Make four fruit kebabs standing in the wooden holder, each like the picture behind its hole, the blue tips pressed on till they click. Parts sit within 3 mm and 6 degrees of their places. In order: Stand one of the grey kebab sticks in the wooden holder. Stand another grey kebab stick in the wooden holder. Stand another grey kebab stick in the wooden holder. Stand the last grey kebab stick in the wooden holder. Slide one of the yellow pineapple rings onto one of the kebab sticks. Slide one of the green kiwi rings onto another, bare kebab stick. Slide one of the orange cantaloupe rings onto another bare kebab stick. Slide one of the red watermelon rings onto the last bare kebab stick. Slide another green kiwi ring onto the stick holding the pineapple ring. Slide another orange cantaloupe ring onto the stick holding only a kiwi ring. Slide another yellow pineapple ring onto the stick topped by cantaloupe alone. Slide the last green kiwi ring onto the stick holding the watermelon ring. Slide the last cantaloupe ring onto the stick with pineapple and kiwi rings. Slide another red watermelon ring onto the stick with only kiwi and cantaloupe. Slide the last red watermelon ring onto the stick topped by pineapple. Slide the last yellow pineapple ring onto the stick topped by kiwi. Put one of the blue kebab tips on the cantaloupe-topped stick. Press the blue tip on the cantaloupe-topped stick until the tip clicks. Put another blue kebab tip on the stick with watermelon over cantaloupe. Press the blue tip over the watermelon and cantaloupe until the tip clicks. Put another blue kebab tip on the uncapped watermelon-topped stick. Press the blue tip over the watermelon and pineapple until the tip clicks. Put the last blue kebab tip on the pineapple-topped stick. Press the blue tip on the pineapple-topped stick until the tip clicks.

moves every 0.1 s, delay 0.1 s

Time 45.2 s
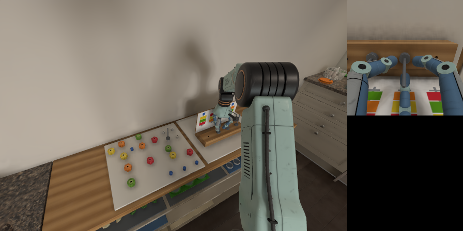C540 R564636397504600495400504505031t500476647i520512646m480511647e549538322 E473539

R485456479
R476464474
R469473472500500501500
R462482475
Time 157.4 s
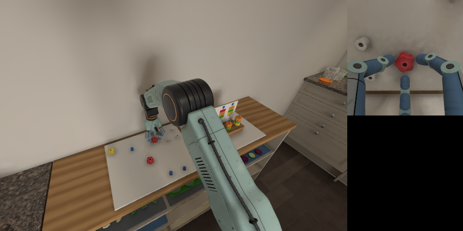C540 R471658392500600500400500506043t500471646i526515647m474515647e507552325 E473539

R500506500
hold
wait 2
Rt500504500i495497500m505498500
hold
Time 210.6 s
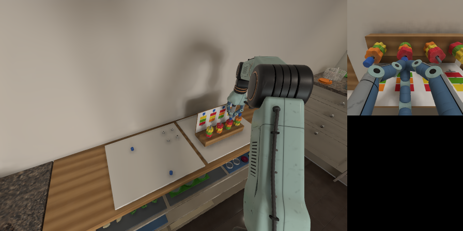C540 R580626406500600501400500506000t500494647i505504647m492505647e558541325 E473539

R500497501m513492493
R500494500
R500494500t500508496i490493494m509495495
Ri489493494
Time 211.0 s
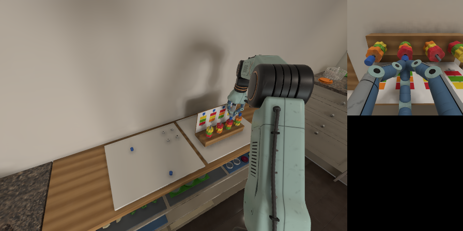C540 R580624406500600500400500506000t500494647i505504647m493504647e558541325 E473539

Rt500510495i488492492m511494493
Ri487491492m512493493
R500499499i487492492
R499493498t500504496i493495494m506496495
R495487496t500494499i504502498m496502498
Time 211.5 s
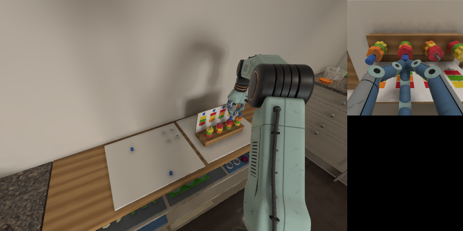C540 R580623405500600500400500506000t500493647i505504647m493504647e557540324 E473539

R482483487t500486500i512507500m489506500
R469484477i512507501m490507501
R463491470
R460500468
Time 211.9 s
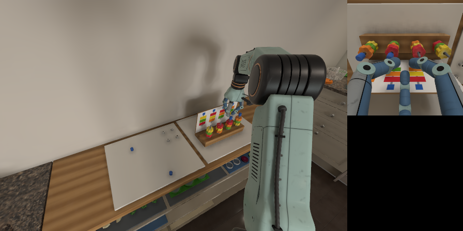C540 R571617398500600500400500506021t500481647i515509647m484509646e553534318 E473539

R460507468
R460510468
R461511469
R461513469
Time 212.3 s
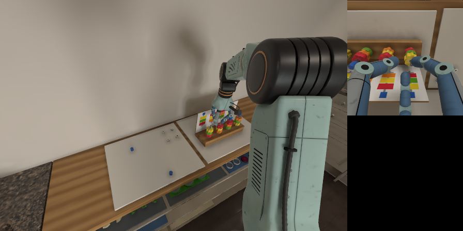C540 R553620385501600501400500506025t500479647i518511647m482511647e545525306 E473539

R461515469
R462515470
R462516470
R462516470
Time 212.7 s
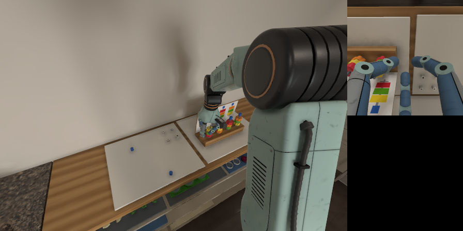C540 R534628370500600501400500506025t500479647i518511647m482511647e538519296 E473539

R462517469
R462518469
R462518470
R463519470
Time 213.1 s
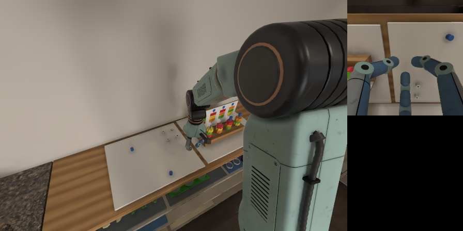C540 R517635356500600501400500506025t500479647i518511647m482511647e533518291 E473539

R463520470
R464521471
R468520474
R473518479
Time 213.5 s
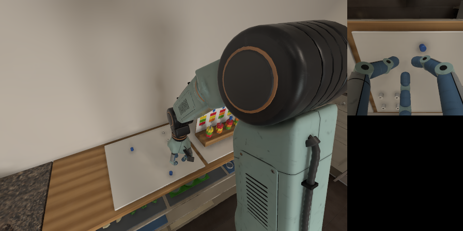C540 R502644344500600500400500506025t500479647i518511647m482511647e527519290 E473539

R482515486
R491511492
R497505497
hold
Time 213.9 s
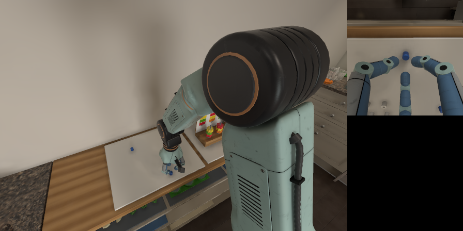C540 R496649340500600500400500506025t500479647i518511647m482511647e524520292 E473539

R500500500
hold
R500501501
R499507501
R499513501
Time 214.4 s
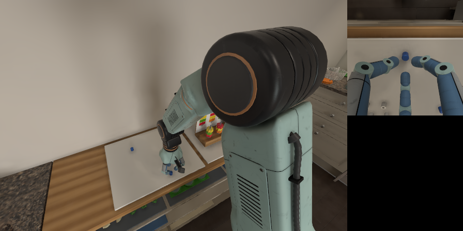C540 R496650340500600500400500506025t500479647i518511647m482511647e524520293 E473539

R499518501
R500520500
R500517499
R500511500
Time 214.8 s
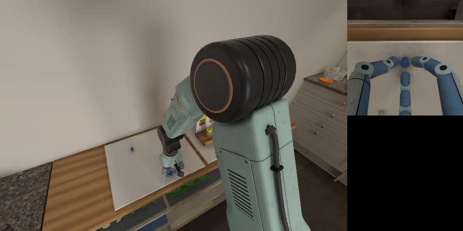C540 R496658340500600500400500506025t500479647i518511647m482511647e521524298 E473539

R500506500
hold
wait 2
Rt500506500i495496500m505497500
hold
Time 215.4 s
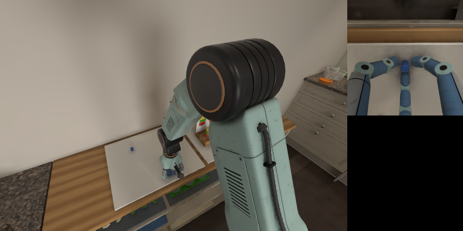C540 R496660340500600500400500506025t500480647i518511647m483511647e520524299 E473539

Rt500506500i494497500m505497500
Rt500506499i494497499m505497499
Rt500506499i494497499m505497499
Rt500503499i496497498m504497498
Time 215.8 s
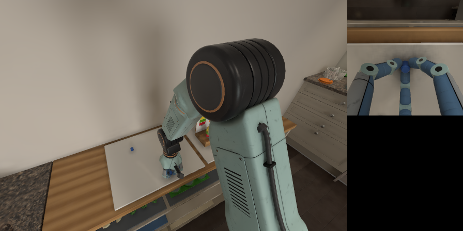C540 R496660340500600500400500506012t500487647i512507648m487508647e520524299 E473539

Rt500505497i492495495m508495495
Rt500508495i488493492m512493493
R501496500t500509495
R501489501
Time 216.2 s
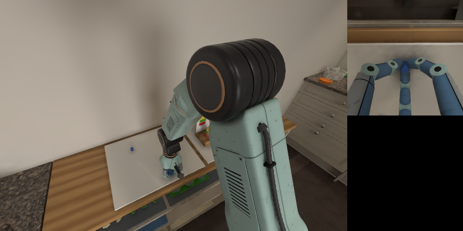C540 R496659340500600500400500506011t500487646i512506647m488507647e520524299 E473539

R506479505
R514468512
R522464520
R528468524
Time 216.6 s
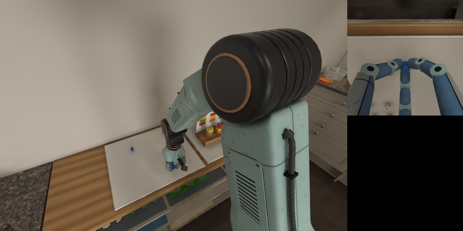C540 R501647345499600500400499506011t500487646i512506647m488507647e527520293 E473539

R532473528
R534476530
R534479530
R535481530
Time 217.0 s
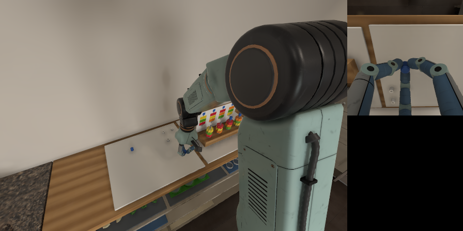C540 R516636357499600500400499506011t500487646i512506647m488507647e533518292 E473539

R536484530
R537484532
R536486532
R537487532
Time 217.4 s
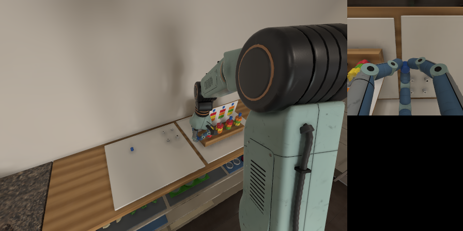C540 R532628371499600500400499506011t500487646i512506647m488507647e537520298 E473539

R537488531
R537488531
R537489532
R537491532
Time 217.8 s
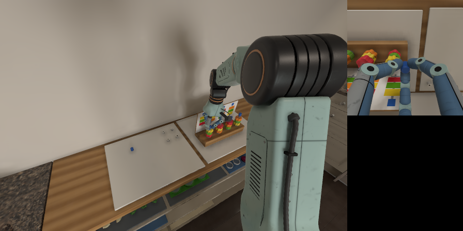C540 R549623385500600500400500506011t500487646i512506647m488507647e543525306 E473539

R535493531
R532495528
R525499521
R515503512
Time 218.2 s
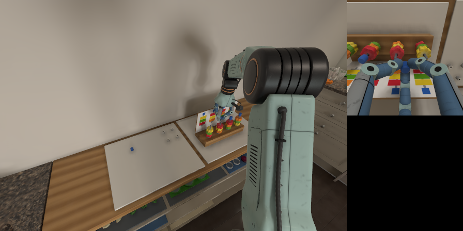C540 R562621396500600500400500506011t500487646i512506647m488507647e549532315 E473539

R508503506
hold
hold
hold
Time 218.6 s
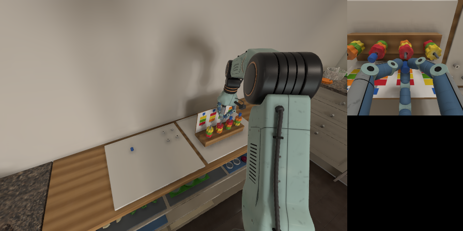C540 R565622398500600500400500506011t500487646i512506647m488507647e550533317 E473539

R499502500i488495494
R500504500
R501505499
R501506499
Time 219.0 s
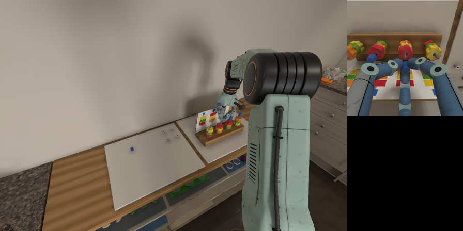C540 R565623398500600500400500506010t500487646i511507647m488507647e550533317 E473539

R500506499
R499506500
R500505500
R500505500
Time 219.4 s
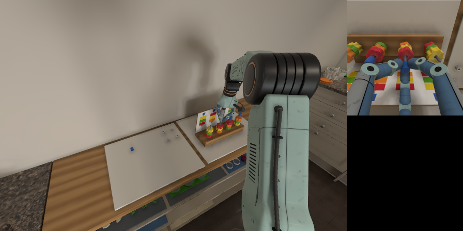C540 R565626398500600500400500506010t500487646i511507647m488507647e550533318 E473539

R500505500
R500506500
R500506500
R500506500
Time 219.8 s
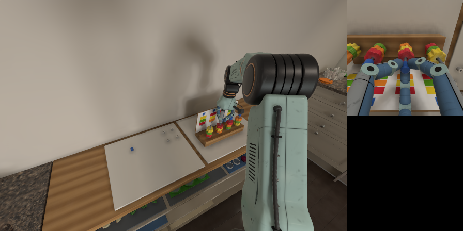C540 R565628398500600500400500506010t500487646i511507647m488507647e550534318 E473539

R500506500
R500505500
Ri489494494m512494493
hold
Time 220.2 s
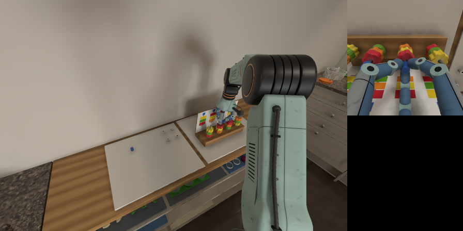C540 R565630398500600500400500506010t500487646i511507647m488507647e550535319 E473539

hold
R500499500t500504498i494497497m507497497
Rt500501500i499500500m501500500
R500499500t500498500i501501500m498501500
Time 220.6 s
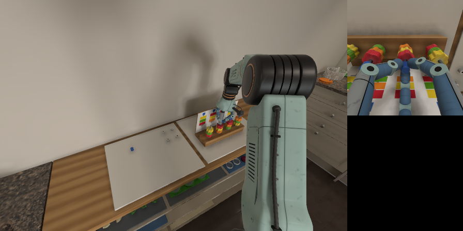C540 R565630398500600500400500506012t500487646i512507647m488508647e550534319 E473539

R500498500t500496500i503502500m496502500
R500495500t500494499i505503499m495502499
R500492500t500495500m496502500
R500489501m498501500
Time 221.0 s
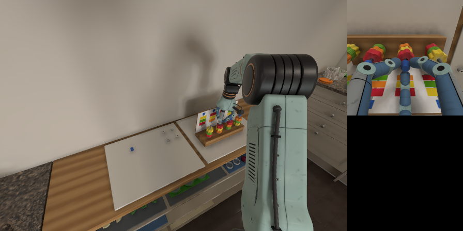C540 R565628398500600500400500506022t500481646i516509646m483510646e550534318 E473539

R499488501i501501500
hold
R500498500
R500500500
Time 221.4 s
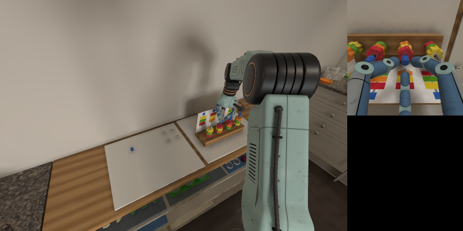C540 R565624398500600500400500506024t500480646i517510646m483510646e550533317 E473539

hold
Rt500505500i496498500m504498500
hold
Rt500505500i496498500m504498500
Rt500505500i496497500m504498500
Rt500504500i496497500m504498500
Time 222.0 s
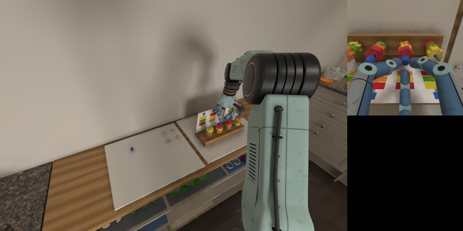C540 R564624398500600500400500506015t500486646i514508646m487508646e550533317 E473539

Rt500505500i496497500m504497500
Rt500505500i496498500m504497500
Rt500505500i496498500m504497500
Rt500505500i496498500m505497500
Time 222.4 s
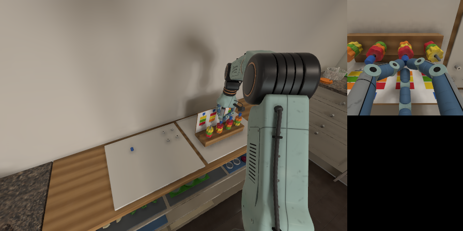C540 R564624398500600500400500506004t500492647i509505647m491505647e550533317 E473539

Ri495497500m505497500
Rt500502499i498498499m503498499
R500503500t500505497i494496496m506496496
R500507500t500506497i494496496m507496496
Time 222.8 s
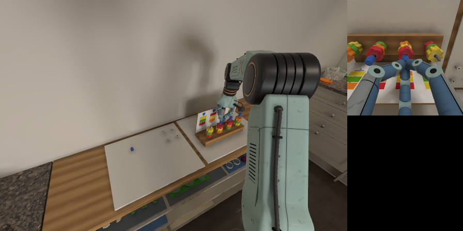C540 R564624398500600500400500506000t500493647i507504648m493504648e550533318 E473539

R500509500
R500512500t500507497i493496496m508496496
R500515500t500508496i491495495m509495495
R500517500t500510496i490495495m510495495
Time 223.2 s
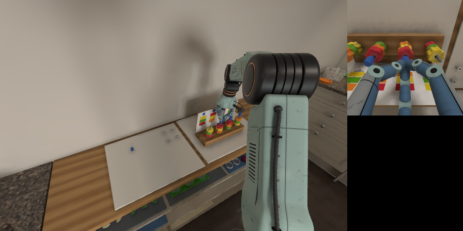C540 R565626399500600501400500506000t500493647i506503646m494503646e550534319 E473539

R500517500t500510495i490494495m510494495
R500515500t500511495i489494494m511494494
R500508500i488494494m512493494
R500500500
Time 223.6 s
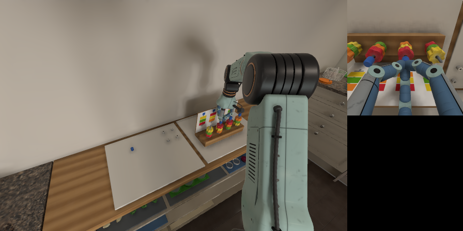C540 R565626399500600501400500506000t500494647i506503646m495503646e550534319 E473539

R500496500
R500494500t500511494i488493493
R500495500
R500498500
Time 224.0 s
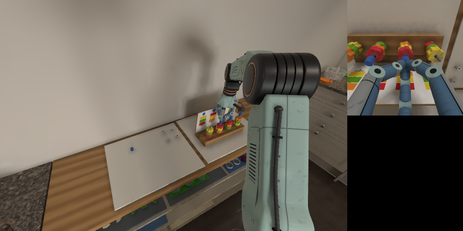C540 R565624398500600500400500506000t500494647i506504647m494504647e550533317 E473539

hold
hold
R498493499t500509495i490494494m510494493
R493486497t500499498i499499497m501499497
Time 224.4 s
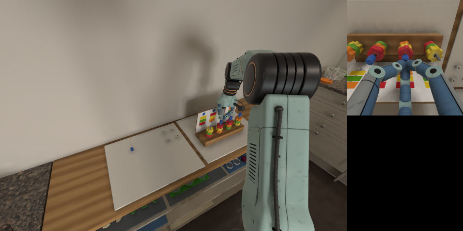C540 R564623398500600500400500506000t500494647i506504647m494504647e550533317 E473539

R478482490t500489499i508505499m491505499
R462484483t500486499i512507500m488507500
R453491480t500489500i510506501m490506501
R451500481
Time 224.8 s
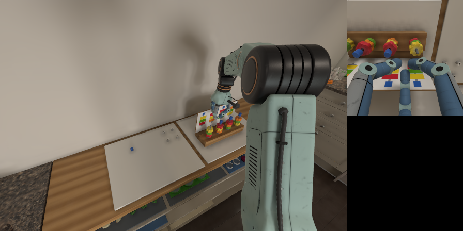C540 R550617392500600500400500506021t500481646i515509646m485509646e544527310 E473539

R449506483
R449509484
R449510485
R449512486
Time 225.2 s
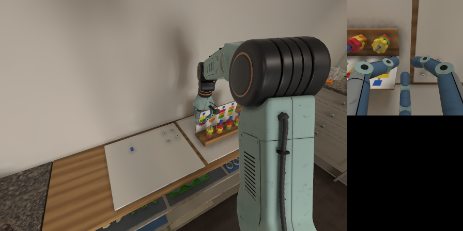C540 R528620385501600500400501506025t500480646i518510646m483510647e536524305 E473539

R449513487
R449514489
R449515490
R448515490
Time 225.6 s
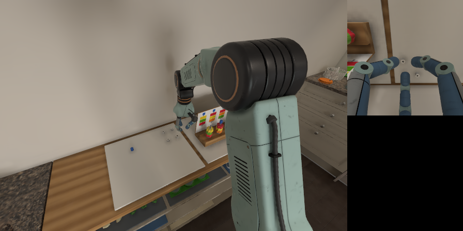C540 R505626380500600500400500506025t500480646i518510646m483510647e528526305 E473539

R449515491
R450516493
R449516494
R449517495
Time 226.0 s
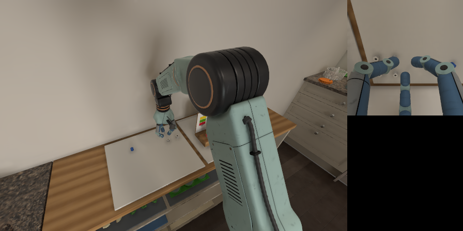C540 R483633376500600500400500506025t500480646i518510646m483510647e518530308 E473539

R449517496
R449518496
R450518497
R450519499
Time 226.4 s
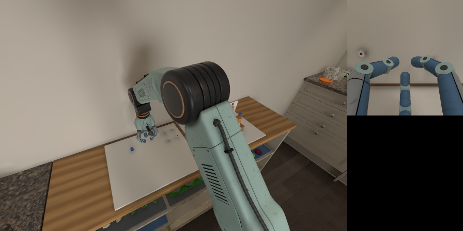C540 R460640375500600500400500506025t500480646i518510646m483510647e505539312 E473539

R455518500
R463517501
R476513501500500500500
R486510500
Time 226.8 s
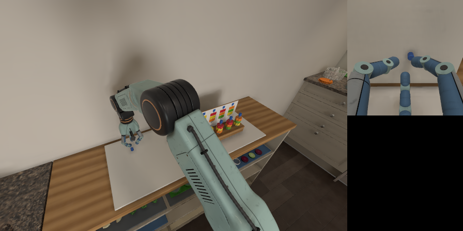C540 R444647375501600500400501506025t500480646i518510646m483510647e496550315 E473539

R494505500
hold
hold
hold
R500507500
